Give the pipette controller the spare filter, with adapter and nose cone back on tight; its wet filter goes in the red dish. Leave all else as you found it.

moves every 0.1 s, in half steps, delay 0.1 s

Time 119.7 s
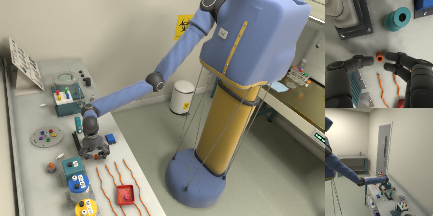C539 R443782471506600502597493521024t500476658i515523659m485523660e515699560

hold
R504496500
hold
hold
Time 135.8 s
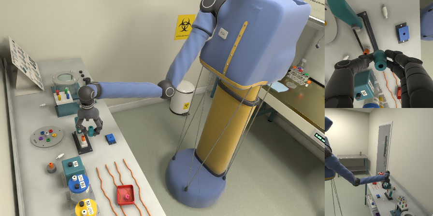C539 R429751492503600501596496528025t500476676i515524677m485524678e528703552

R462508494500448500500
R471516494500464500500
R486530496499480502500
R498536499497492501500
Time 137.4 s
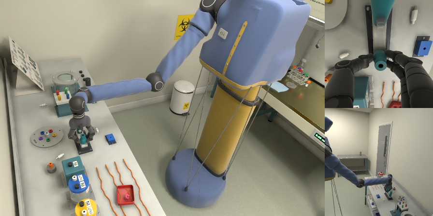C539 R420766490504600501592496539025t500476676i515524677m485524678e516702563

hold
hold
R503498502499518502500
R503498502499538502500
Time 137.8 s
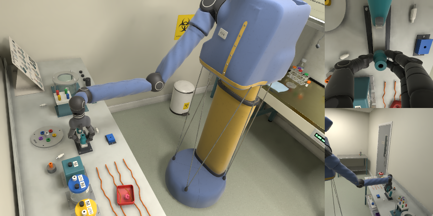C539 R420766490504600501594496533025t500476676i515524677m485524678e517702563

R503498502502566501500
R503498502502592501500
R503498502500606500500
R505498503500606500500
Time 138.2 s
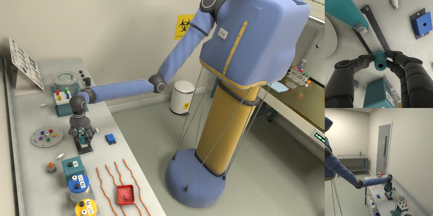C539 R420766491504600499596496473025t500476676i515524677m485524678e521706565

R505498503500606500500
R505498503501606503500
R506498501501606503500
R504498500502606501500
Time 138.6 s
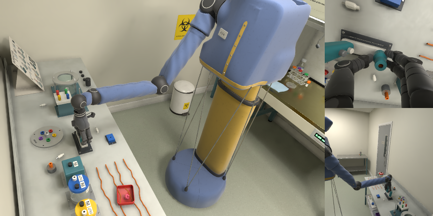C539 R421766491502600497549497413025t500476676i515524677m485524678e525710569

R504498500500606500500
R505498499500606500500
R505498499500606500500
R505498499500606500500
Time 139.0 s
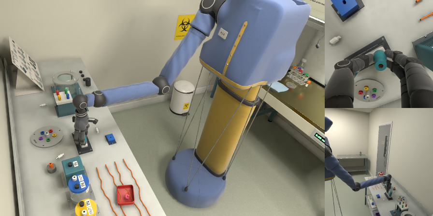C539 R421766491500600497472497404025t500476676i515524677m485524678e526712571

R505498499500604500500
R505498499502604501500
R504498498502606501500
R504498498500606500500
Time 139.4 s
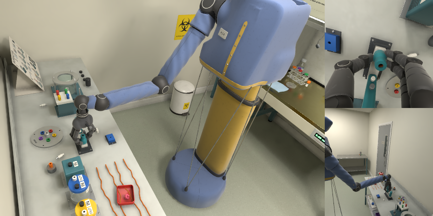C539 R422766491497600499412497452025t500476676i515524677m485524678e524711572

R504498498498606499500e475472476
R502498497500606500500
R502498497501606498500
R502498497501604498500
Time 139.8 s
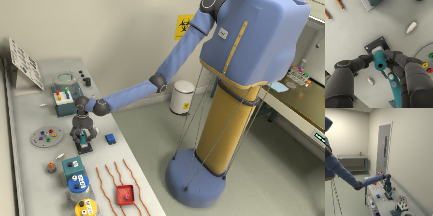C539 R422766491497600500404497529025t500476676i515524677m485523678e519706568

R502498497501606498500
R502500497500606500500
R501500498500606500500
R501498498501606498500
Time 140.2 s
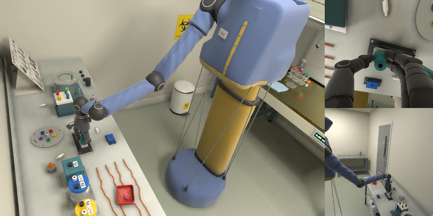C539 R421766490498600501453498588025t500476676i515523677m485523678e515699561

R501500498501606498500
R501498498500604500500e497456442
R502498501500600500500i500484496m500482494e500472461
R502498501500598500500
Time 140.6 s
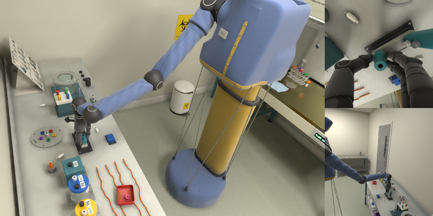C539 R421767490500600502528498596025t500476676i515524677m485524678e513691552

R503498502500598500500
R502500504500600500500
R503500502500590500500
R505500503499572502500
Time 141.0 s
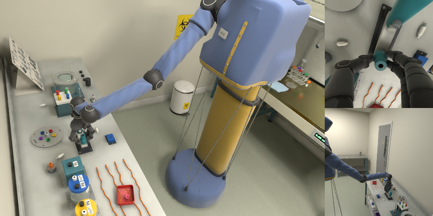C539 R420767490502600502582497557025t500477676i515524678m485524678e512689550

R505498503499548502500
hold
R506500501
hold
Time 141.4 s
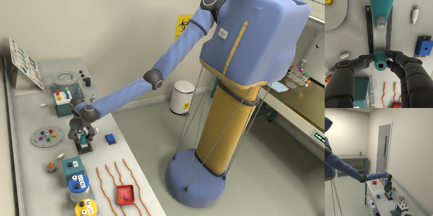C539 R420767490502600502592497540025t500477676i515524678m485524678e512690550

Rt500518494i500484495m500483494
Rt500509498i500492498m500491498
Rt500499500i500500501m500500501e509512508
R506500501499500502500t500498500i500502500m500501500
R504500500498494499500t500498499i500503500m500503500e508514510
R504496500498484499500t500497499i500504499m500504499e505508503
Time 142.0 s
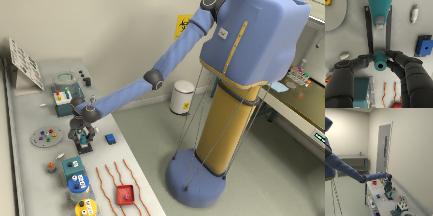C539 R420767490502600501592497540029t500474676i515527678m485526678e512692553

R506494501499470502500t500495500i500504500m500505500
R507494500499444502500
R506494501500414500500t500497501
R503492502500396500500t500498501
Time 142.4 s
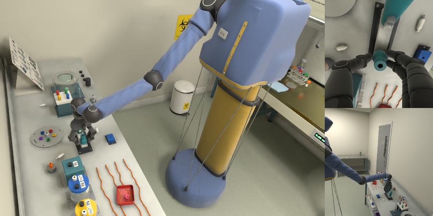C539 R421767490502600502569497573038t500469676i515530678m485530678e513696558

R504494500500390500500
R504496500497390501500
R504496500497392501500
R504496500497392501500
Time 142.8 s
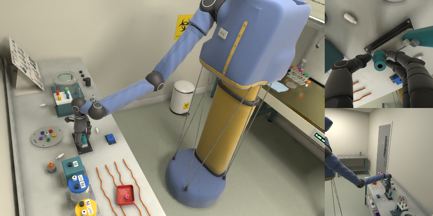C539 R421767490500600503494497600039t500468677i515530678m485531678e516703566

R504496500499392502500
R504496500499392502500
R506496501500392500500
R503496502498392499500
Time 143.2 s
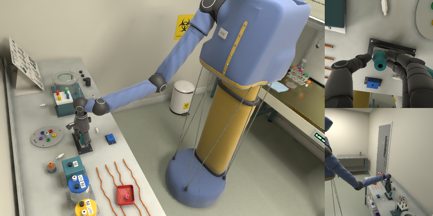C539 R422766490498600502424497564039t500468677i515530678m485531678e521708570

R503498502498392499500
R503496502500392500500
R503496502500392500500
R502496504498392499500
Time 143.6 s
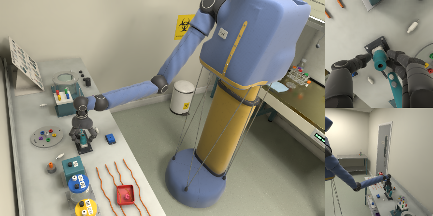C539 R422766491498600501401498489039t500468677i515530678m485531678e524711572

R501496503498392499500
R501498503500392500500
R499496502500392500500
R500496500500392500500
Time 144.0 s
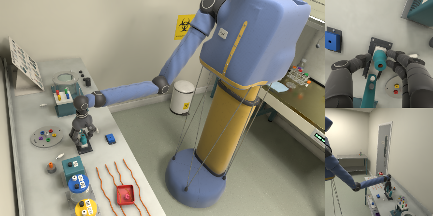C539 R421766491499600499439499421039t500468677i515530678m485531678e525711571

R500496500500392500500
R502496501500392500500
R500496500500392500500
R501496498501392498500
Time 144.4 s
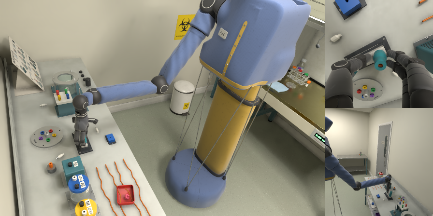C539 R421766491500600498516498401039t500468677i515530678m485531678e523709568

R501496498501392498500
R499496497500392500500
R501496498500392500500
R501494498501394498500
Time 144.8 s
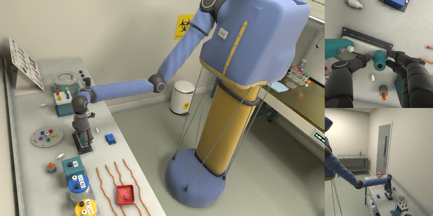C539 R421766491501600499582499443039t500468677i515530678m485531678e518704565

R502496497501392498500
R501494498501392498500
R504494498501392498500
R504494498501406498500
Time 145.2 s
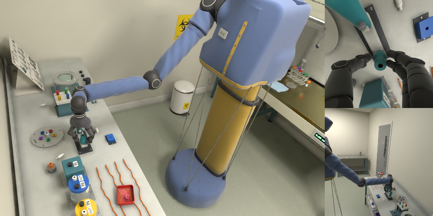C539 R421766491501600501598498520039t500468677i515530678m485531678e509696563

R503494499501428498500e465474505
R503496502501458498500
R507496500498482499500
hold
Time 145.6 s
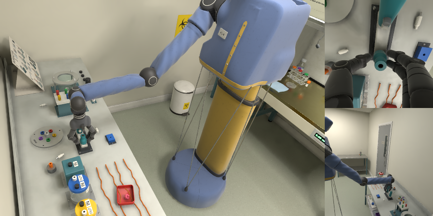C539 R420766490502600501584498554039t500468677i515530678m485531678e506693563

hold
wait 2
R504494500
R506492501
hold
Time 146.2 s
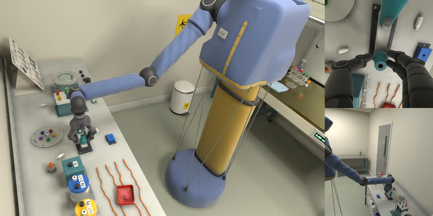C539 R420766490502600501584498554039t500468677i515530678m485531678e506693562

hold
hold
R504494500502502501500t500505500i500495500m500495500e499502506
R504494500502504501500i500497500m500497500e503506506
